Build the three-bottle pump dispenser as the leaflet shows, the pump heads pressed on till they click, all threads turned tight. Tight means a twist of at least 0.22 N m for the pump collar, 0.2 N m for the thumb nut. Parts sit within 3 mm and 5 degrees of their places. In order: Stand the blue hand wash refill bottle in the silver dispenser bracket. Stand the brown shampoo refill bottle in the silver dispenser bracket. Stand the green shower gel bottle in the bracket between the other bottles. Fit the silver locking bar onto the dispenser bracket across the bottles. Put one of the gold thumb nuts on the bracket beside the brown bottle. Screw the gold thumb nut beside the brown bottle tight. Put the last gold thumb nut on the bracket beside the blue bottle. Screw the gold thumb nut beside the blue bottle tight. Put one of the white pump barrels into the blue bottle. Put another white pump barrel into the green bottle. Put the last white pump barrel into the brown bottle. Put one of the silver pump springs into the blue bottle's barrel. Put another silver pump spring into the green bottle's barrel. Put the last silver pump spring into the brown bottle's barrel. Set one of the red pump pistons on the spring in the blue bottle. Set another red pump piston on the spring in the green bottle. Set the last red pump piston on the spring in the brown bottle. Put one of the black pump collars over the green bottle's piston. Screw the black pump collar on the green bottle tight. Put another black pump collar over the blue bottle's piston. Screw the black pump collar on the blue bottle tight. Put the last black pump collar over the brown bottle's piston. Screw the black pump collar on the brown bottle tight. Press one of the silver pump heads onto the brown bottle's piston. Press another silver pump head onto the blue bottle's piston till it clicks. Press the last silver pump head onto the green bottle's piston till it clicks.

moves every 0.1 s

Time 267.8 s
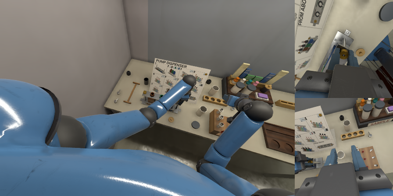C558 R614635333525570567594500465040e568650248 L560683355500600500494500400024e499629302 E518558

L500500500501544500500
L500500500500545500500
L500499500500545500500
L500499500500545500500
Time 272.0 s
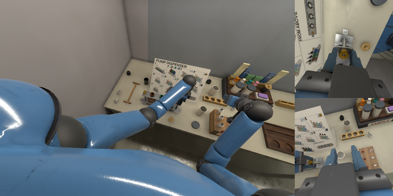C558 R614635333525570567594500465040e568650248 L560683355500600500477500403037e499629302 E518558

L500500499500450500477
L500500500499466500500
L500500500499485500500
L500499500500495500500
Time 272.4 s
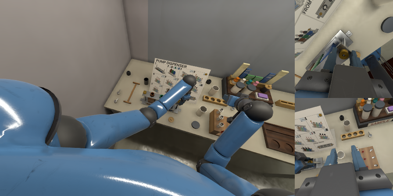C558 R614635333525570567594500465040e568650248 L560683355500600500528500404037e499629303 E518558

hold
hold
hold
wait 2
L499500500500519500500
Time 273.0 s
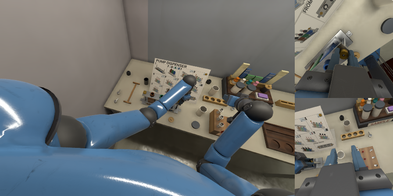C558 R614635333525570567594500465040e568650248 L560683355500600500529500404025e499629302 E518558

L499500500500537500500
L500500500501543500500
L500500500501544500500
L500500500500546500500
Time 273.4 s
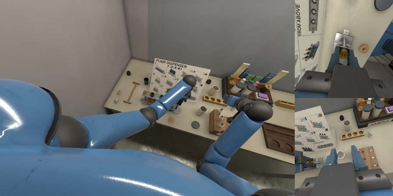C558 R614634333525570567594500465040e568650248 L560683355500600500471500404025e499629302 E518558

L500500500500546500500
L500500500500545500500
L500500500500545500500
L500500500500545500500
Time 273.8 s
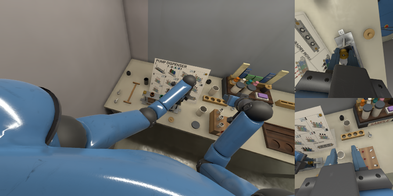C558 R614635333525570567594500465040e568650248 L560683355500600500417500444025e499629303 E518558

L500500500500546500500
L500500500501544500500
L500499500501541500500
L500499499500538500500
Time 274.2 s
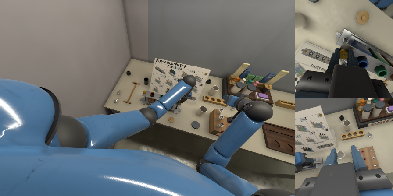C558 R614635333525570567594500465040e568650248 L560683355500600500400500506024e499629302 E518558

L500499499500533500500
L500500500500521500500
hold
hold
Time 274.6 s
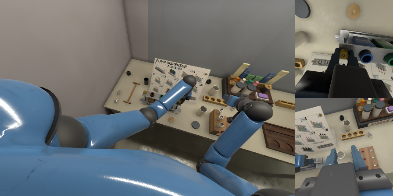C558 R614634333525570567594500465040e568650248 L560683355500600500406500535025e499629302 E518558

hold
L500500500500501500513
hold
hold
hold
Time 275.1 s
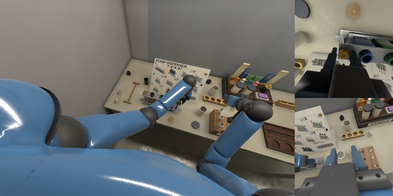C558 R614635333525570567594500465040e568650248 L560683355500600500407500536038e499629302 E518558

hold
hold
R503507497498501501500 L498492500501498499500
R509521493495504503500 L496480501502493499500
R514535489493507504496 L488474504503483498500
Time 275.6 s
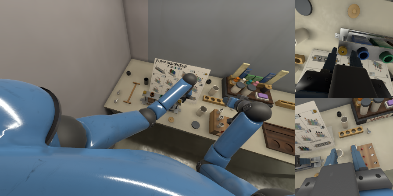C558 R617641331525574562592501462040e568650247 L558677355501600502404501528038e498630302 E518558

R517544487491508505500 L474474508506470497500
R518547486490509505500 L463477510508462495500
R516546487490509504500 L459479511508460493500
R512539489492508503500 L458481512507459492500
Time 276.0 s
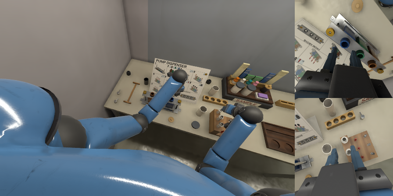C558 R623659326526583549587501451036e566651243 L545668359505599514402508481038e489637298 E518558

R507529493494506503500 L458483512506460491500
R503518496496504502500 L458483512506460489500
L458483512506461488500
L458483512506461487500
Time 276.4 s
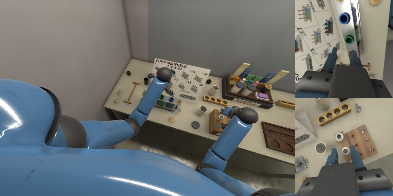C558 R625668324527587542584500446036e566651242 L524659365509595529439529426038e478643294 E518558

L458483512505462485500
L458483511505462483500
L458484511505463482500
L458483512504463481500
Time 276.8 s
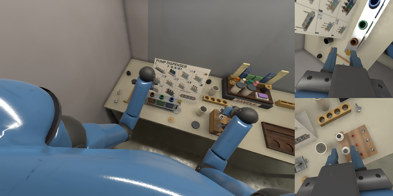C558 R625668324527587542584500446036e566651243 L505652370514589543499544410038e468647289 E518558

R500500500 L458482512504464480500
L458483512503465479500
L458483512503466477500
L458482512503467476500
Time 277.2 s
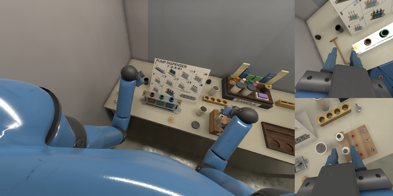C558 R625668324527587542584500446036e566651243 L487644376517582555558537428038e461649287 E518558

L458482511503467474500
L460483510502469474500
L464485510502473476500
L471488508501479481500
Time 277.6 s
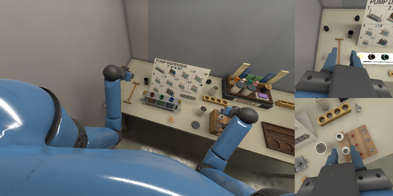C558 R625668324527587542584500446036e566651243 L470637380519573566592509462038e455650285 E518558

L480491505501486486500
L488494503501492492500
L495498501500496497500
hold
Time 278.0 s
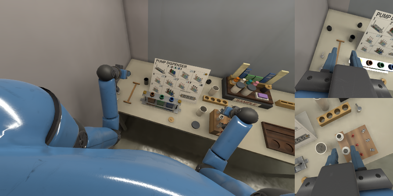C558 R625668324527587542584500446036e566651243 L465635381520571568596499473038e453650285 E518558

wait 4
R500500499
hold
hold
hold
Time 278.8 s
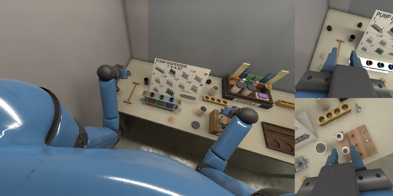C558 R625668324527587542584500446036e566652242 L466635381520571568596500473038e453650285 E518558

R501513501
R503526502500500499500
R502526501
R500518500500500500478
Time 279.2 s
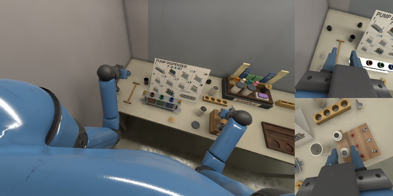C558 R626677325527587542584500446036e564652240 L466635381520571568596500473038e453650285 E518558

R500510500
R500504500
hold
hold
